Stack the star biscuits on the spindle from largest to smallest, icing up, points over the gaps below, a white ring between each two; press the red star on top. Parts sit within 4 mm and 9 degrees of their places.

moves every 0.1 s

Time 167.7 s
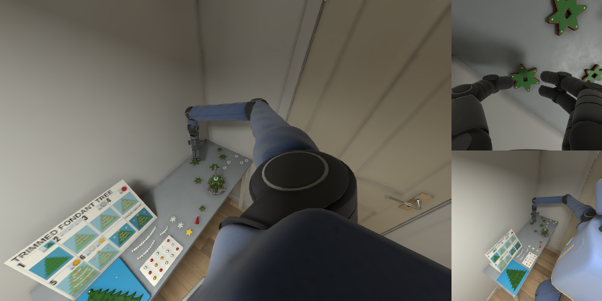C543 R446710459500600498513498401046t500465659i515533660m485533661e537589412 E445543

hold
hold
hold
R502507500
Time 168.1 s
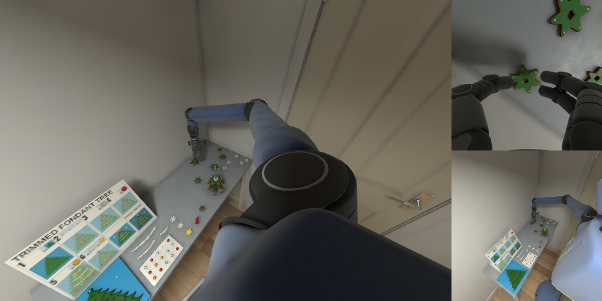C543 R445711459500600500513500401046t500465659i515533660m485533661e536590413 E445543

R503515500
R501522497
R498524495
R498522495
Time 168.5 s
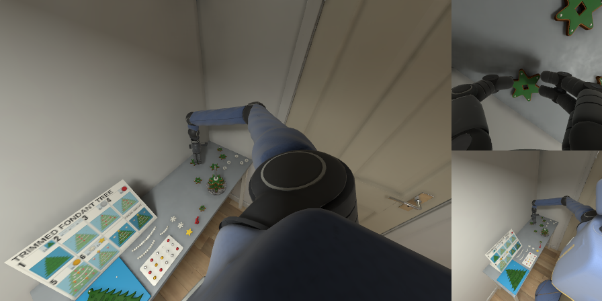C543 R446720459501600500513499401046t500465659i515533660m485533661e534594412 E445543

R499515498
R500506499
hold
R501498498
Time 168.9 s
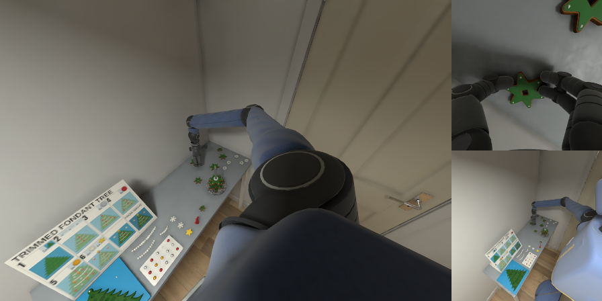C543 R445725459501600500513500401046t500465659i515533660m485533661e533596411 E445543

hold
hold
hold
R500498498500501500500
R500497498
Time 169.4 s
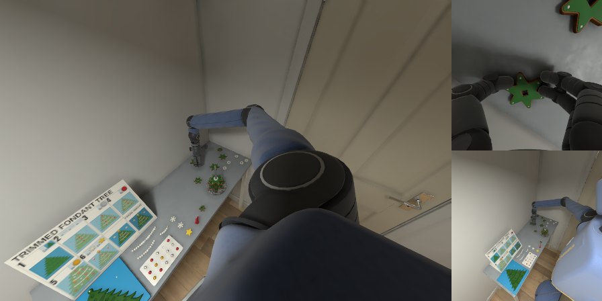C543 R446725459500600500513500401046t500465659i515533660m485533661e533596411 E445543

hold
hold
hold
R500502498
R500506497
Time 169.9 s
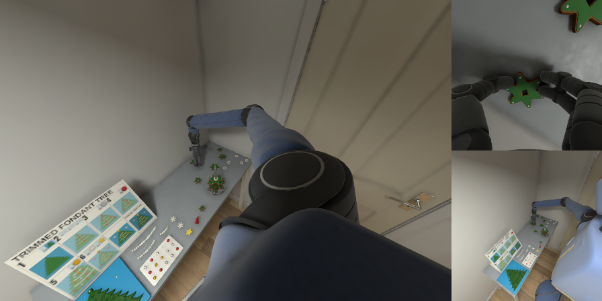C543 R445725459500600500512500401046t500465659i515533660m485533661e533596411 E445543

hold
hold
Rt500503500i500496500m500496500
R501499499t500510500i500488500m500488500
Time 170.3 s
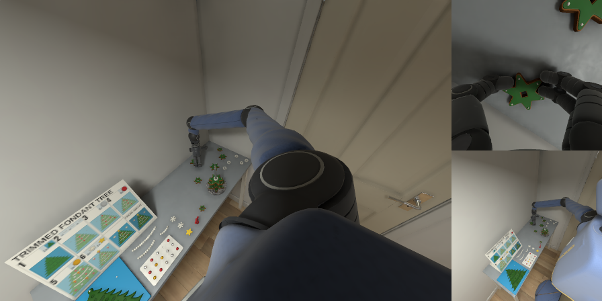C543 R445726459500600500512500401045t500465658i515532660m485533660e533597411 E445543

Rt500511500
Rt500502500i500501500m500501500
Rt500501498i500504499m500499498
Rt500504497i500502499m500496497
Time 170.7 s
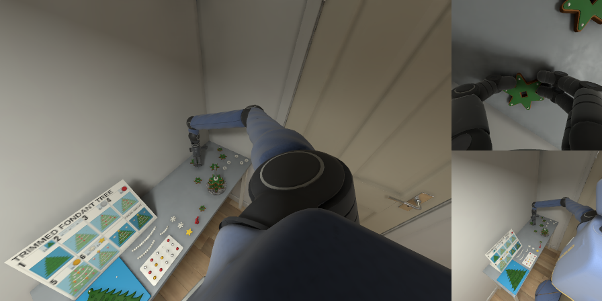C543 R445726459500600500512500401036t500470658i515528659m485530660e533597411 E445543

R500499498t500505497i500497498
hold
Rt500507498i500495499m500492498
Ri500497500
R500497498
R500496498m500491498
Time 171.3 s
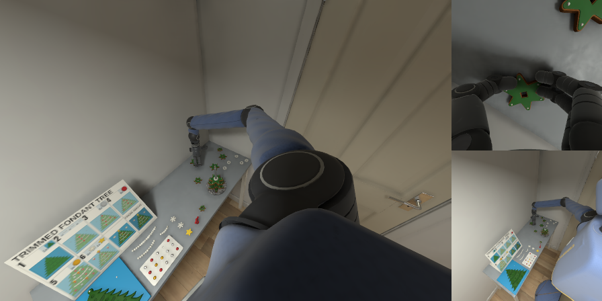C543 R445726458500600500512500401033t500472658i515524658m485530660e533597411 E445543

R501496499t500507498
R501495499i500498500m500490497
R500494499
R500493499
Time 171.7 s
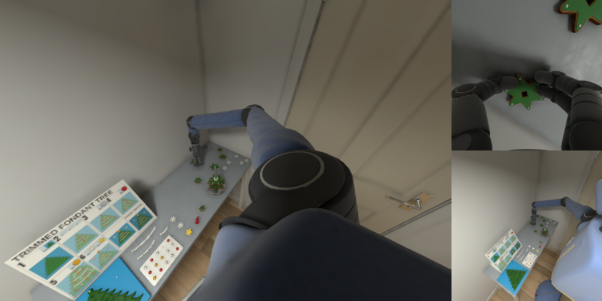C543 R446725458500600500512500401032t500472658i515523658m485530661e533596411 E445543

R501492498
R503489498500504501500
R506485497500510501500e507494502
R516480494500518501500
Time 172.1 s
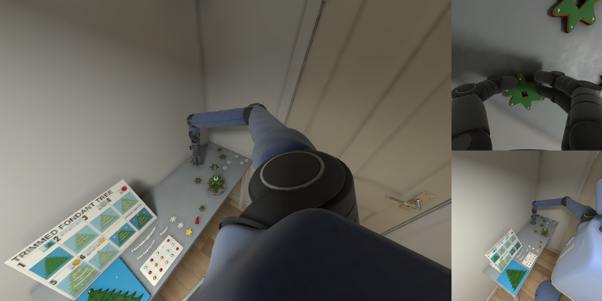C543 R447721458500600500506500400031t500472658i515522658m485530661e537594412 E445543

R524477491500525501500
R531479490500530501500
R531483489500532501500
R530487490500532501500
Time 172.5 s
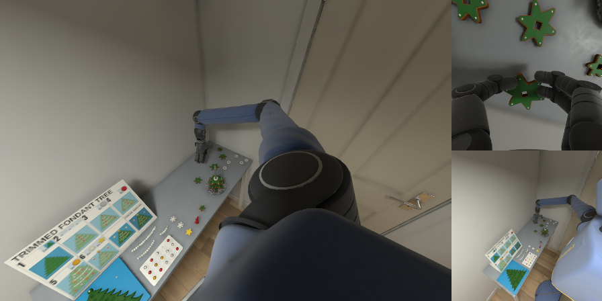C543 R458713454498600502465501406031t500472658i515522658m485530661e552589411 E445543

R529491490499532501500
R528495490499533500500i500501501m500489496
R527498490500533500500
R528502489501532501500
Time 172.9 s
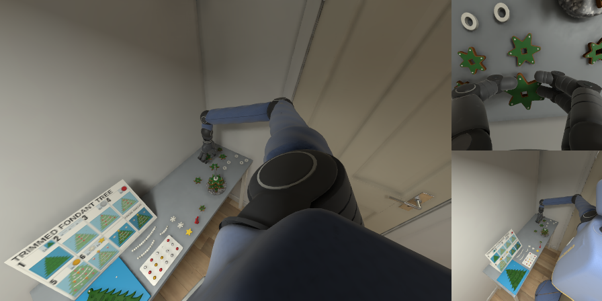C543 R468711451498600503429500429031t500472658i515522658m485530661e564586409 E445543

R529504488501532501500
R530506487500531500500
R529506487500528500500e519492495
R524505490500520500500
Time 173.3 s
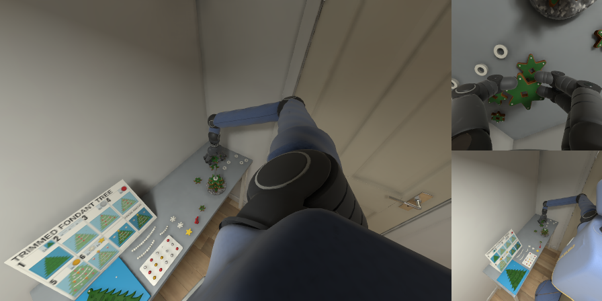C543 R480713446499600505405500468031t500472658i515522659m485530661e575583406 E445543

R517503493500513501500
R509502495
hold
R500497498500500500500
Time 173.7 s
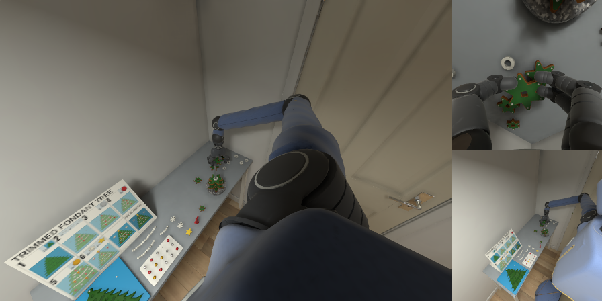C543 R486715444499600505401500484031t500472658i515522659m485530661e578581405 E445543

hold
R500498499
R501499499
R504501495
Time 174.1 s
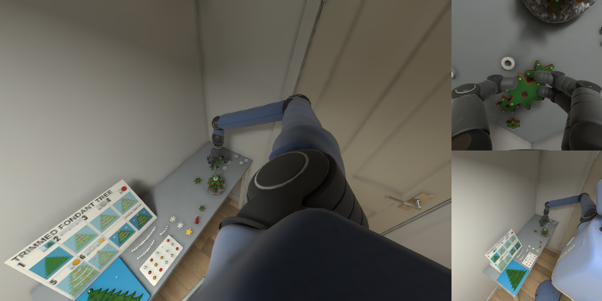C543 R486715444499600505401500485031t500472658i515522659m485530661e578581405 E445543

R510503490499500500500m500488495
R519507483497499501500
R526510478496498502500
R524511480496498502500
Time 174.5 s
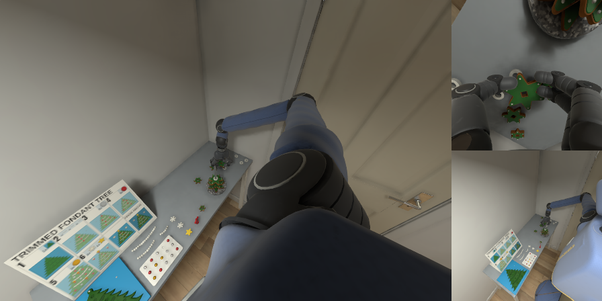C543 R494719438498600502401498483031t500472658i515522659m485530661e584579403 E445543

R517510485497499501500
R509509492
R503508497
R500504499
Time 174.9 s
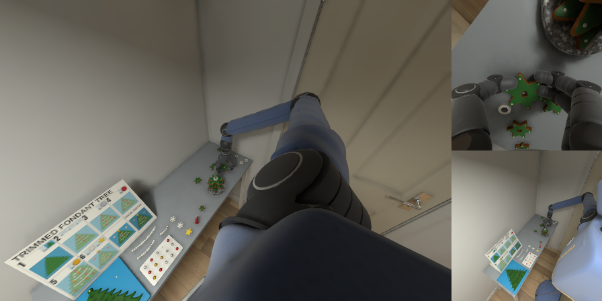C543 R498723434497600499402497482031t500472658i515522659m485530660e586578402 E445543

hold
Rm500490496
hold
Rt500505498i500501501m500492497
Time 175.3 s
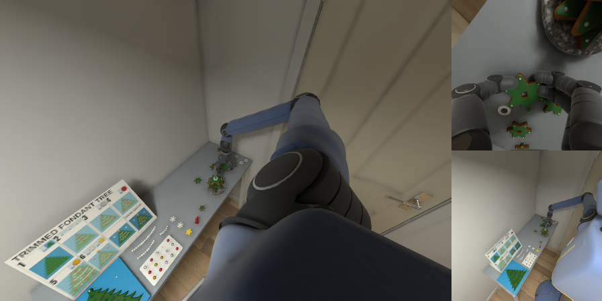C543 R498724435497600499402497482031t500472658i515522659m485530660e586579402 E445543

R500497499t500502499m500497499
R499494498t500499500i500501500m500501500
R499488498t500497500i500502500m500502500
R500483499t500496500i500504500m500503500
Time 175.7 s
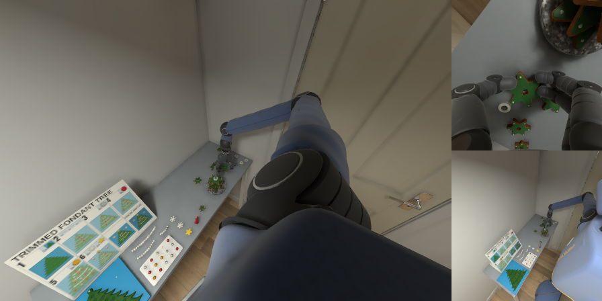C543 R498722434497600499402497482033t500471658i515523659m485531660e586578402 E445543

R500485500504500501500t500495500i500507500m500503500
R500491502509499503500i500507501m500500499
R501495506517498506500m500499500
R501496510523497509500i500503501m500499500
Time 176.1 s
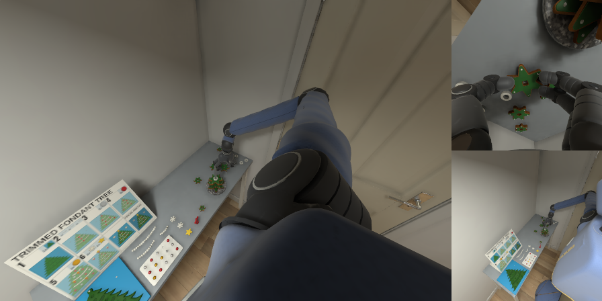C543 R498718437491598516402495480042t500467658i515531660m485532660e591573400 E445543

R501495510525497511500t500500501
R500494510525498511500
R500496508521499509500i500501500
R501499505515499507500
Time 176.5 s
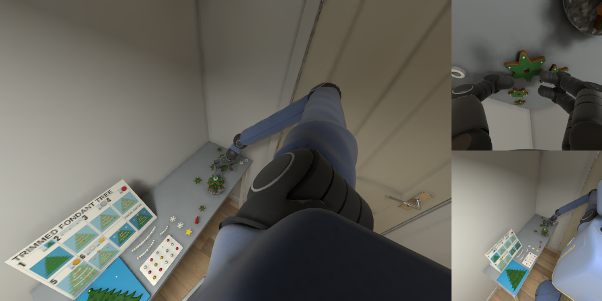C543 R497716443479587545404490474043t500467659i515532660m485532660e598567397 E445543

R501500502508499504500
hold
hold
R501499499501500501500
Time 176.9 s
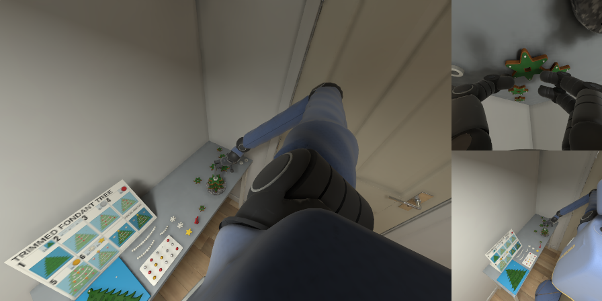C543 R497716443477584549404489473043t500467659i515532660m485532660e599566396 E445543

hold
hold
R499504498500499500500t500498500i500502500m500502500
R498509498500498500500t500494505i500507507m500507507
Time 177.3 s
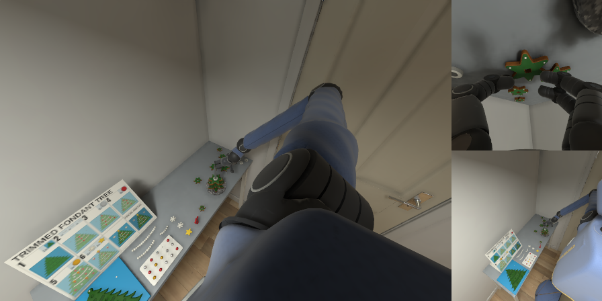C543 R497718443476584549405489472045t500466659i515533660m485533660e599567397 E445543

R498511498500498500500t500494506
R499509498i500505506
R500504498
R501500499
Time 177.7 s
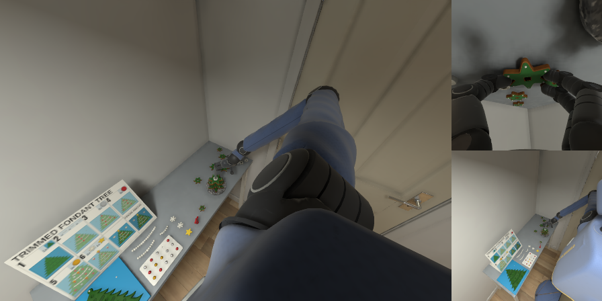C543 R497722443475584549405489471056t500461665i515539667m485539667e598569397 E445543

hold
hold
R499502500t500501498i500496494m500496494
R498505502t500505494i500495493m500495493
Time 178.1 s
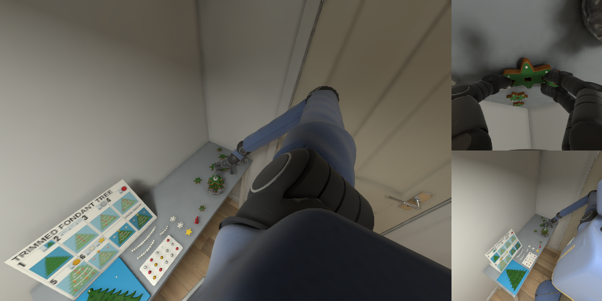C543 R497722444475584549405489471053t500462663i515537665m485537664e598570397 E445543

R498504501m500495494
Rt500502497i500501500m500496498
R499499499t500496504m500496499
R500497498t500499505i500497500m500499500
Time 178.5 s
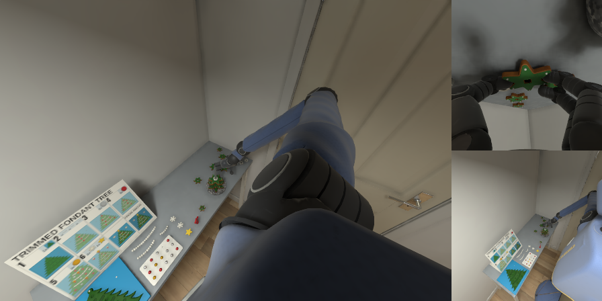C543 R496723444475584549405489471049t500463661i515536662m485532660e597571397 E445543

R500495498t500502503i500495499m500499500
R500493499t500507497i500492496m500496498
R498488499500499500500
R496480498500498500500t500507495
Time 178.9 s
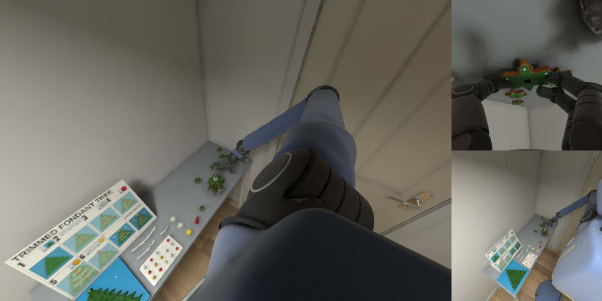C543 R496721444475584548405489471045t500465661i515534661m485529659e598569397 E445543

R490465497501495500500i500493498m500498500
R483450496501492500500
R478441491500489500500t500504498i500492498m500499500
R477436485500486500500
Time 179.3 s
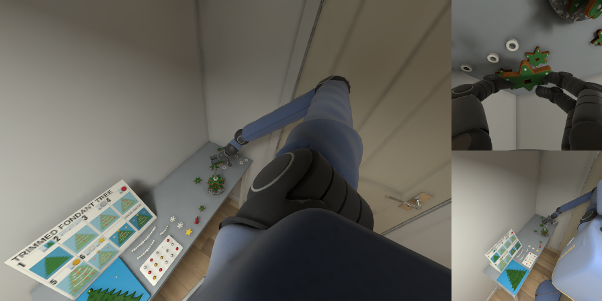C543 R488699441469583545410489458043t500466660i515535661m485527659e602560395 E445543

R477435479500484500500
R480437472499483500500e518475488
R485442463499482500500e519473485
R489444452500480500500e520470483
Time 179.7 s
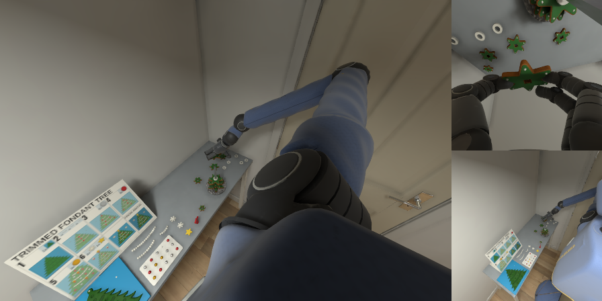C543 R481677431460584538421489440043t500465660i515534661m485527659e609547390 E445543

R498459446500482500500e518470483
R504477448499484500500e517474484
R506490460499488500500e512483488
R505497474499493501500
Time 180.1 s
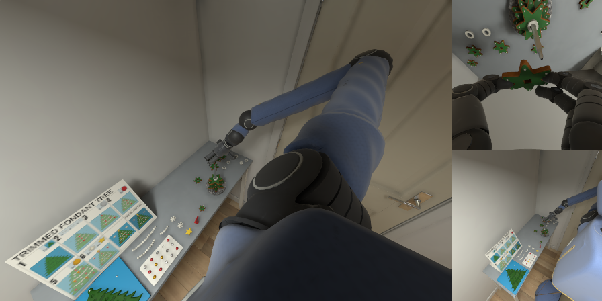C543 R481665410453584528437490423043t500465660i515534661m485527659e615537385 E445543

R503500487
hold
R500499498
R500499498500499500500
